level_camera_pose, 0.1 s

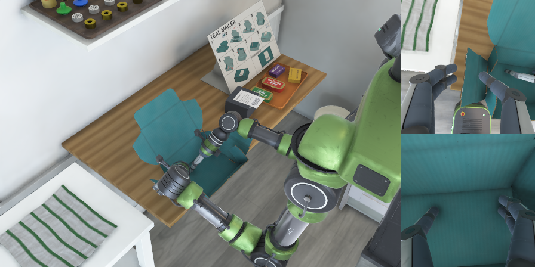R 7 1320 1161, -25 93 25, 64 -3 76, 111, tips 0 -65 146, 12 63 147, -12 64 147. L -120 1180 938, -39 83 40, 62 -8 78, 40, tips 0 29 146, 12 -28 146, -12 -28 146. Base. Camera 2221, 0 71 70, 100 0 0
R502830540475593525564497576111t500500500i500500500m500500500 L470795485461583540562492578040t500500500i500500500m500500500 B500500500

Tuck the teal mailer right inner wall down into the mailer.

R494830546476594526568496574112t500500499i500501500 L469795494466589531561496579040t500501500
